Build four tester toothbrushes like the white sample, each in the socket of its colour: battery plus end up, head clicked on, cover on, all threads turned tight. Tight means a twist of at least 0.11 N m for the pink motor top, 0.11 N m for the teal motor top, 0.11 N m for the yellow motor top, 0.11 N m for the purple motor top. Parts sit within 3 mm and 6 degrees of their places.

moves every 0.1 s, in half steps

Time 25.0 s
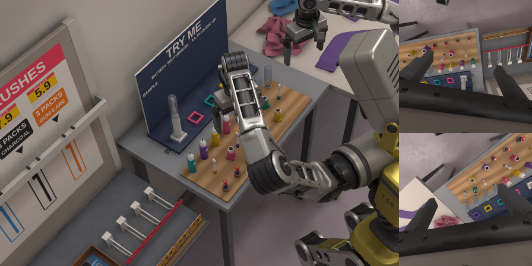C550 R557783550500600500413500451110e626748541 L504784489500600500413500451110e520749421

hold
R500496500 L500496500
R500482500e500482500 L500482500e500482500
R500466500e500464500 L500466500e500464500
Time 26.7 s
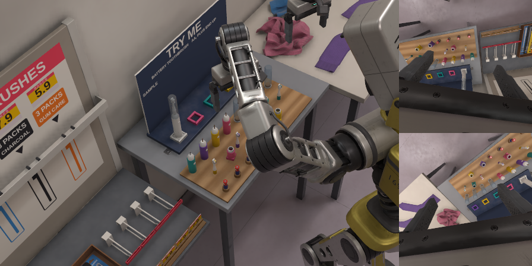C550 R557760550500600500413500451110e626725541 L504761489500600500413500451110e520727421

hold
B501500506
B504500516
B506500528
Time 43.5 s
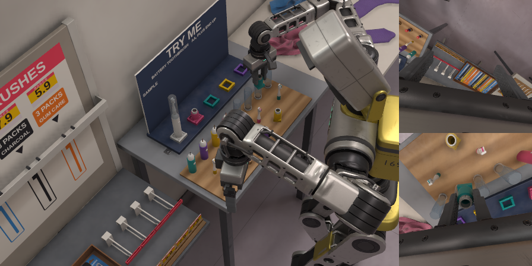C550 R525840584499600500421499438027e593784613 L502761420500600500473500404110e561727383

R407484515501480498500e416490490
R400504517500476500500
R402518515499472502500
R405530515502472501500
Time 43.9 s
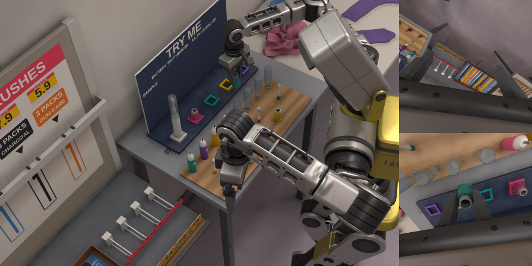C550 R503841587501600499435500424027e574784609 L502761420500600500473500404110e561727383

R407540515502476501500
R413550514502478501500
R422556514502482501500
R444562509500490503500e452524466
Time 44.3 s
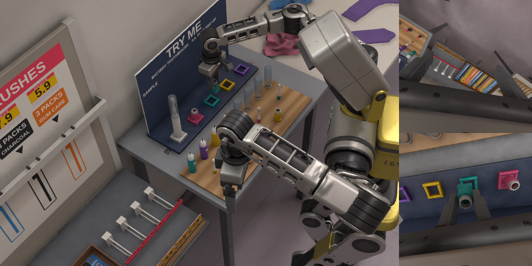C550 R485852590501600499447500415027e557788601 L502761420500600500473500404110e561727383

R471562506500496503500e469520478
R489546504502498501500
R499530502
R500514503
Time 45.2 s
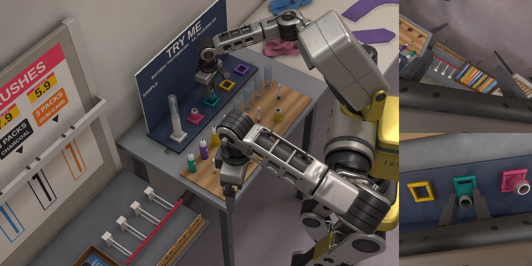C550 R483861590500600500448500415027e553792597 L502761420500600500473500404110e561727383

R500508500
R500514497
R500516497
R500516500
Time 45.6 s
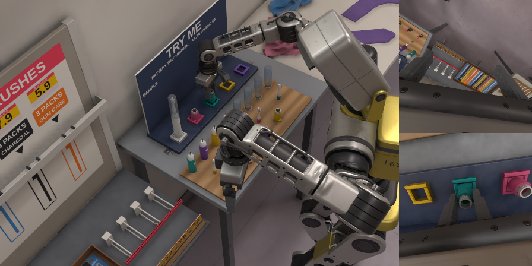C550 R483863590500600500448500415027e553794597 L502761420500600500473500404110e561727383

R500518500
R500520500
R500512500
hold
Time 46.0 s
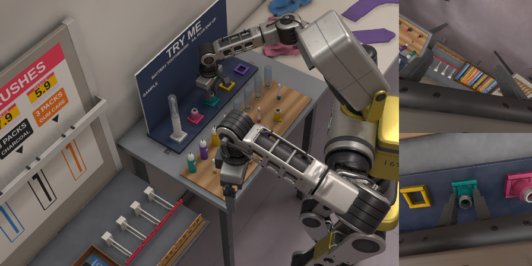C550 R483867590500600500448500415027e553795596 L502761420500600500473500404110e561727383

hold
R500502500500500500517
hold
hold
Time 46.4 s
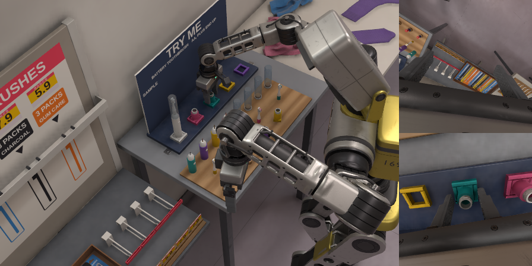C550 R483867590500600500448500415044e553795596 L502761420500600500473500404110e561727383

hold
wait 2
R504490498
R510480495
R521464492
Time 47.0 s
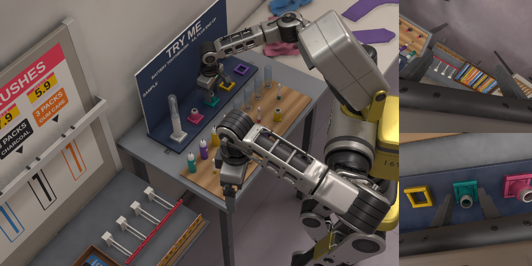C550 R484864589500600500448500415044e554794598 L502761420500600500473500404110e561727383

R535450488
R554438481
R569436473
R580446469e565472535
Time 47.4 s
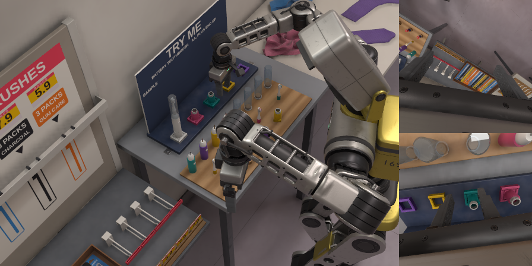C550 R497851584499600500448500415044e564789605 L502761420500600500473500404110e561727383

R587458467e566478531
R593470464e567486527
R595482464e564490521
R597496462
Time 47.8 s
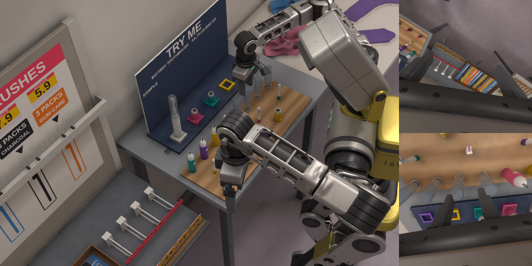C550 R517845577499600501448500415044e579785611 L502761420500600500473500404110e561727383

R597508462
R595520464
R588534466
R569544473
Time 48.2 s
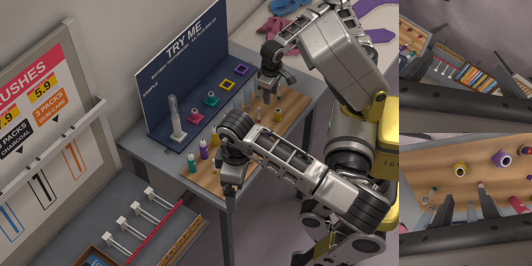C550 R537850569499600500448500415044e593786613 L502761420500600500473500404110e561727383

R548548481
R528538490
R511526496
R503514500
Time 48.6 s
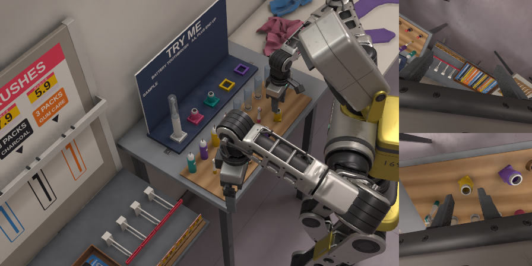C550 R542858567500600500448500415044e596788613 L502761420500600500473500404110e561727383

hold
hold
hold
R498508499
R498520499
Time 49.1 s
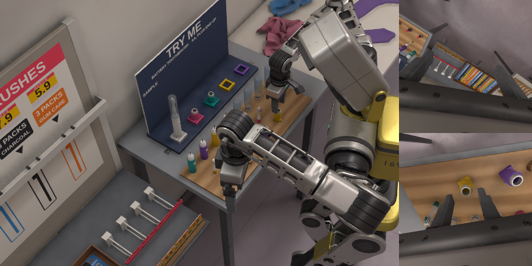C550 R542859567500600500448500415044e596789613 L502761420500600500473500404110e561727383

R498534499
R500544500
R500536500
R500524500
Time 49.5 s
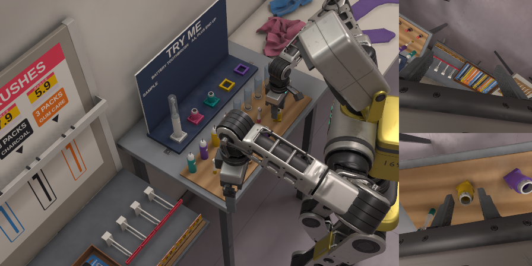C550 R542867567500600500448500415044e594791613 L502761420500600500473500404110e561727383

R500512500
hold
hold
R500500500500500500479
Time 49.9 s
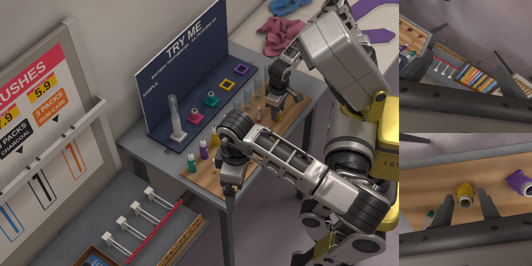C550 R542868567500600500448500415044e593792613 L502761420500600500473500404110e561727383

hold
hold
hold
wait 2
R500490500
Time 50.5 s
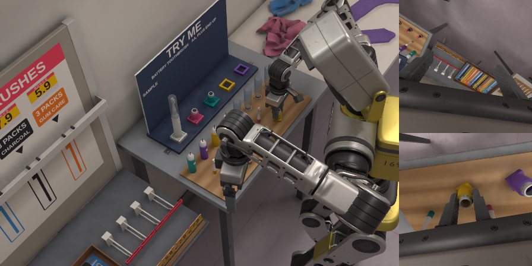C550 R542868567500600500448500415026e593792613 L502761420500600500473500404110e561727383

R500476500e506488502
R496456502e506480502
R493440508500502500500
R481426518500504500500
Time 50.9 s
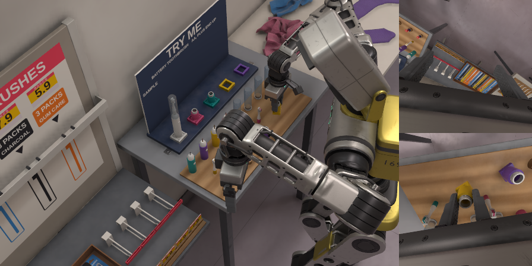C550 R541857568500600500447500415026e595788613 L502761420500600500473500404110e561727383

R469418529500506500500
R455424543500512500500
R444438555500516500500
R435456563500520500500
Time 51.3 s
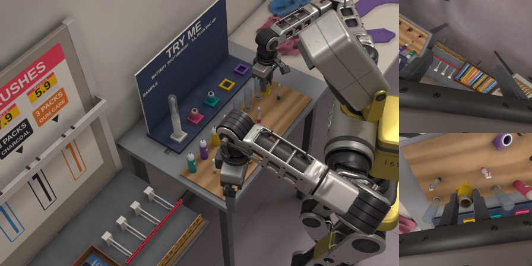C550 R530842578500600500439500421026e594784613 L502761420500600500473500404110e561727383

R429474569500522500500
R427492572500524500500
R427508572500526500500e454496495
R429526569500526500500
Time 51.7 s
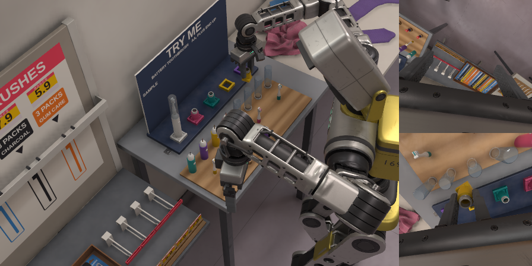C550 R514841594500600499425499434026e586784612 L502761420500600500473500404110e561727383

R432538566502522501500
R439556561503518500500
R444566555503516500500
R458566543502512501500
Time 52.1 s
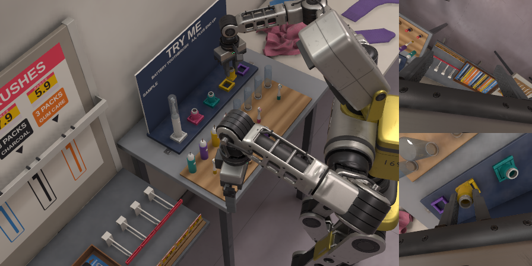C550 R501853607501600499417500445026e574787609 L502761420500600500473500404110e561727383

R469558529502506501500
R481544518
R491528511502502501500
R496512505
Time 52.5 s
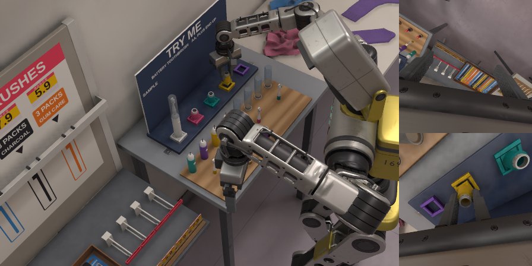C550 R498861610500600499415500447026e568791607 L502761420500600500473500404110e561727383

hold
hold
hold
R500506500500502500500
R500512500
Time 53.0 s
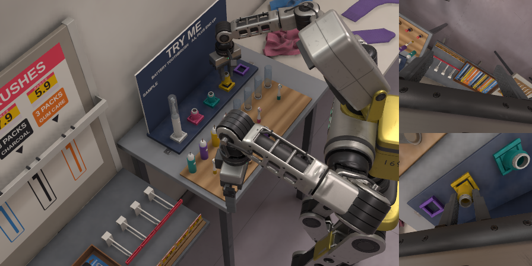C550 R497861610500600500415500448026e568792606 L502761420500600500473500404110e561727383

R500516500500502500500
R500516500
R500518500
R500518500
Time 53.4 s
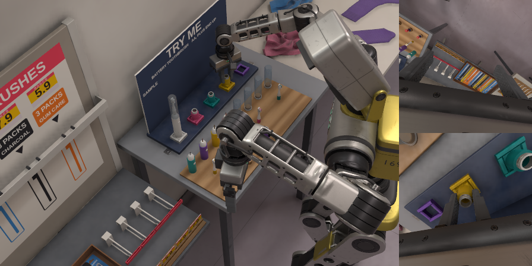C550 R497865610500600500414500448026e568793606 L502761420500600500473500404110e561727383

R500512500
hold
hold
hold
R500502500500500500518
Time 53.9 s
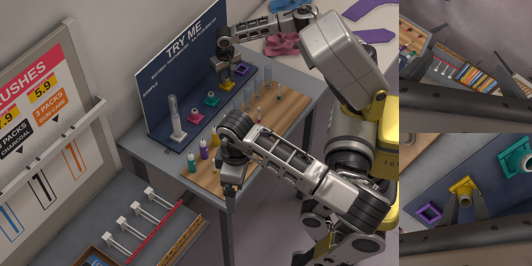C550 R497866610500600500414500448026e567794606 L502761420500600500473500404110e561727383

hold
hold
hold
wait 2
R503492497e500490503
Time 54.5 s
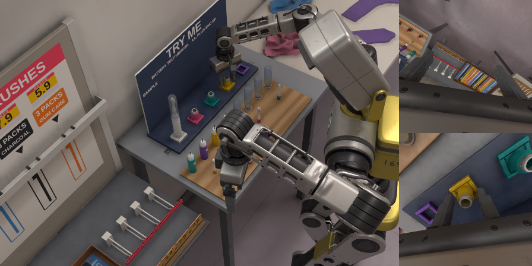C550 R498866610500600500414500448044e567794606 L502761420500600500473500404110e561727383

R505482491
R510468479500498500500
R516454469500496500500
R525444453500492500500
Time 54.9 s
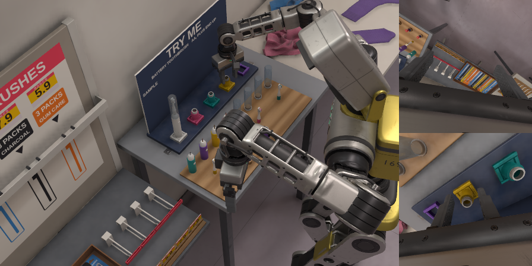C550 R500858605500600500416500446044e571790608 L502761420500600500473500404110e561727383

R531442440500488500500
R536448428500486500500
R540456421498486499500
R543466418498482499500
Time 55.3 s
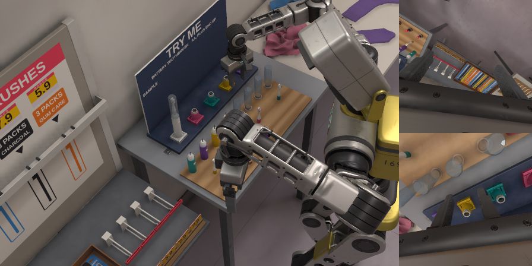C550 R509847588499600500422499437044e577787610 L502761420500600500473500404110e561727383

R544476413498480499500e506486502
R545488412500480497500
R545496412500480500500
R545506412500480500500
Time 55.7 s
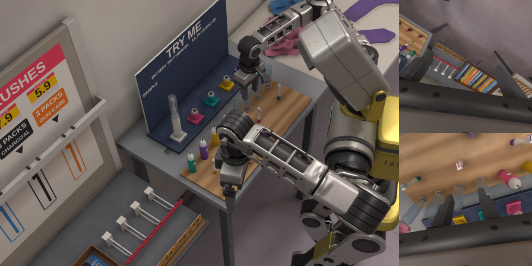C550 R519845569499600500433500426044e578785611 L502761420500600500473500404110e561727383

R544514413498482499500
R542526415498484499500
R539534422498486499500
R531540440498490499500
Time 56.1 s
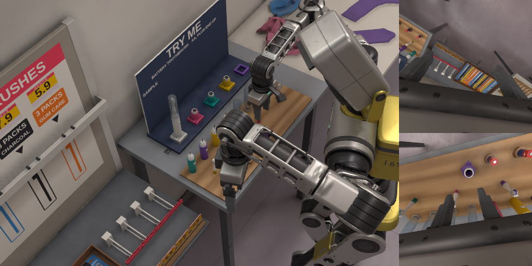C550 R528851551500600500442500419044e572788608 L502761420500600500473500404110e561727383

R521544457500494500500
R511536478
R504524493e493502496
R500512497e499498502
